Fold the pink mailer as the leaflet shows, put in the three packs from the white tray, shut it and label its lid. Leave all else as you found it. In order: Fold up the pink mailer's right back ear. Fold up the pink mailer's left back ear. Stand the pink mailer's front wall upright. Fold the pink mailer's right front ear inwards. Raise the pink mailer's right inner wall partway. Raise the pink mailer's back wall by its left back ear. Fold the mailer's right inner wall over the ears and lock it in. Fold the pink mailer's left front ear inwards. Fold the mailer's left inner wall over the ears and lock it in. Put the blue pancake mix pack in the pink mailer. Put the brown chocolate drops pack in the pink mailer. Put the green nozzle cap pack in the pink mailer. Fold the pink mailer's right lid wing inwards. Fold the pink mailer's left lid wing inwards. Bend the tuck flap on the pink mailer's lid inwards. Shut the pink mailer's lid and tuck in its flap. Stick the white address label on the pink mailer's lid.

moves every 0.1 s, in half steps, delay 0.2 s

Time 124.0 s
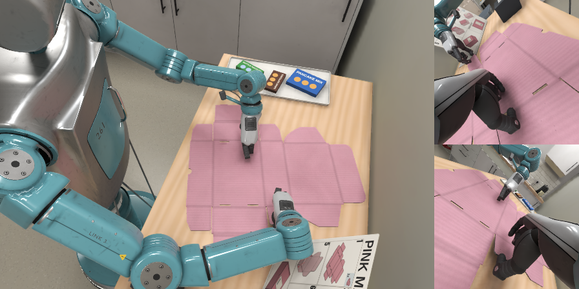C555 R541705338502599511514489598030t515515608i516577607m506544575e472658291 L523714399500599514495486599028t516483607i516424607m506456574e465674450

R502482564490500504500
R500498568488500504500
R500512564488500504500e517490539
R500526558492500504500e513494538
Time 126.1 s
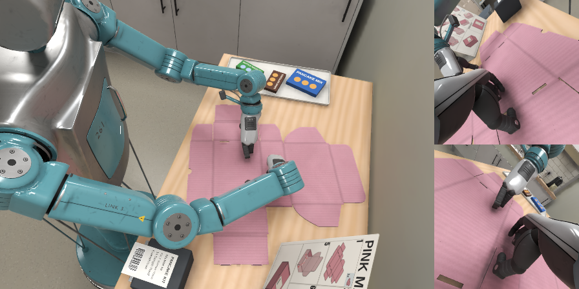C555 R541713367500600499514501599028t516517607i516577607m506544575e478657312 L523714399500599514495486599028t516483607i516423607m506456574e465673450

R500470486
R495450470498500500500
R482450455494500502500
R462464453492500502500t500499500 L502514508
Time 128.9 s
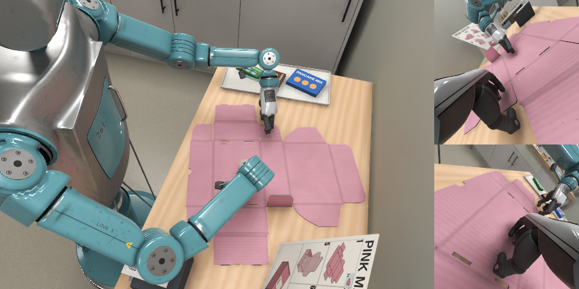C555 R520714362499599486506514599027t516517606i516575607m506544575e470665297 L541713420502599488491512599028t516483607i516423608m506456574e473663454

Ri498508505 L502520492
L502516490
L502508488
Ri498508505 L503508484
Ri498509505 L501506484
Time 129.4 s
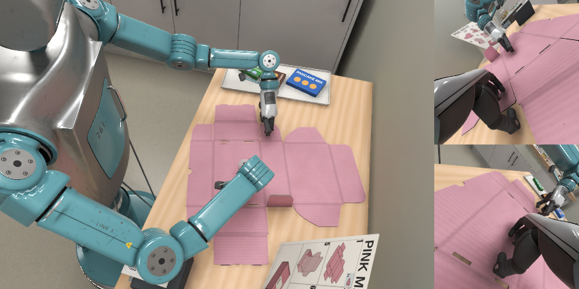C555 R520714362499599486507514599027t516517606i516576607m506544575e470665297 L541715418502599488491512599029t516483607i516423608m506456574e473663453

L500498488
L500486494
Ri498510505 L500466490
L501452482
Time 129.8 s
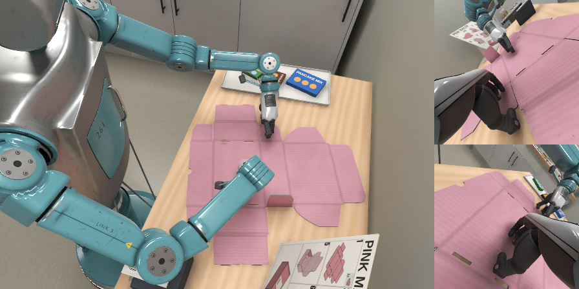C555 R520714362499599486506514599027t516517606i516576607m506544575e470665297 L541715416502599488491512599029t516484607i516423608m506456574e473663453

L503450470500500502500
L501454460502500502500t501498499
Ri498511505 L502462450504502502500
L500472442508502502500
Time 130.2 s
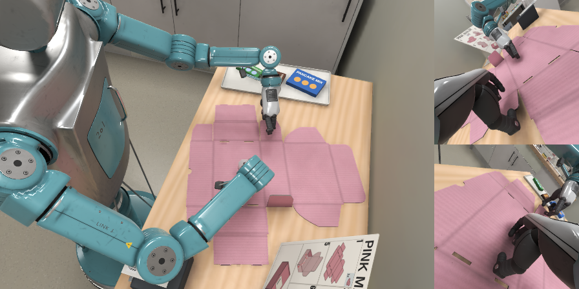C555 R520714362499599486506515599027t516517606i516576607m506544575e470665297 L541705413501599489491511599030t516485607i516423608m506456574e473662453

L500488436512500502500t500497499
Ri498511506 L500502432512500502500
Ri498511506 L502520436510500502500
L502534444508500502500
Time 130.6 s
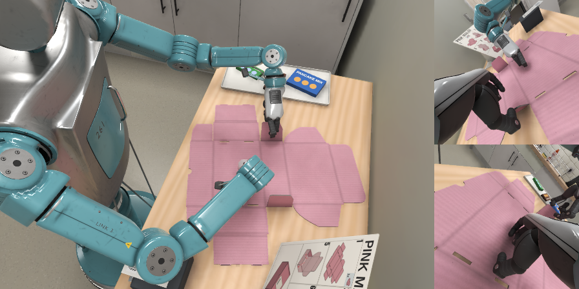C555 R520714362499599485507515599028t516517606i516577607m506544575e470665297 L541698402501600496491504600027t516482606i516423608m506456574e476660446

L502546452t500502501
Ri498511505 L503554460t500505502
L503548464t500505501
L501542468
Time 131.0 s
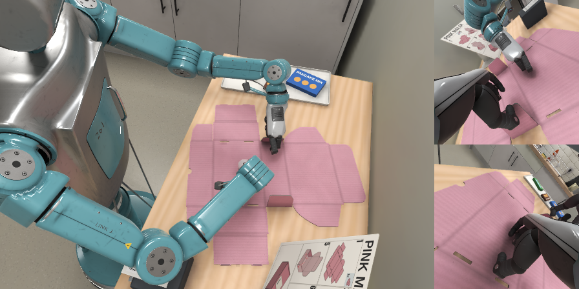C555 R520714362499599486506514599028t516517606i516576608m506544575e470665297 L541704390500600501491499600026t516481606i516423608m506456574e477660438

L501542478t499502500
Ri498512505 L502538486
L504524492
hold
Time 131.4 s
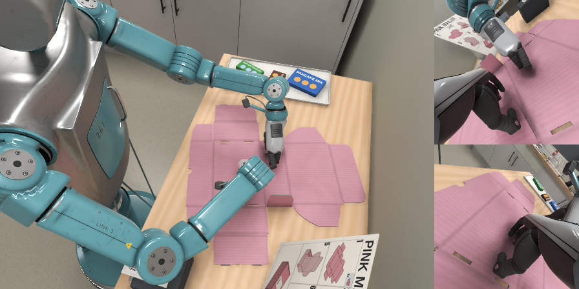C555 R520714362499599486506514599028t516517606i516576608m506544575e470665297 L541712385500600500491500600029t516484607i516423608m506456574e477660433

hold
Ri498513505
Lt499499499
hold
Lt499498499
hold
